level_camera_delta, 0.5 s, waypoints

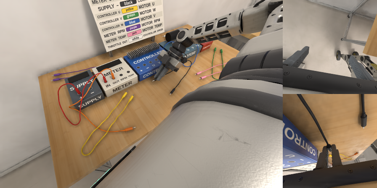R 84 431 415, -51 79 -34, 56 0 -83, 11. L -487 263 -177, -11 98 17, 83 0 56, 110. Base. Head -43 54. Camera 479, 0 81 58, 100 0 0

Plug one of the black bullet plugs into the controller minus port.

R496447510534454467489 L500500500 B500500500
